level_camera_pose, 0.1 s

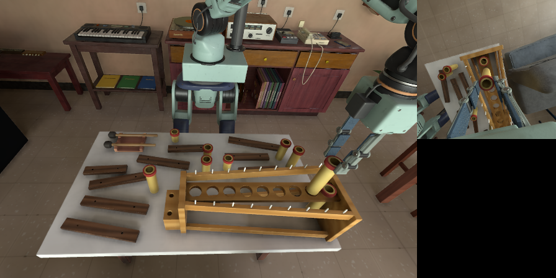R 321 341 295, -1 100 0, 4 0 -100, 39. Base. Camera 1376, 4 71 71, 100 -5 0
R580585324499600500504500400039 B500500500

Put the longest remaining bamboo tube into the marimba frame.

R580588324499600500504500400030
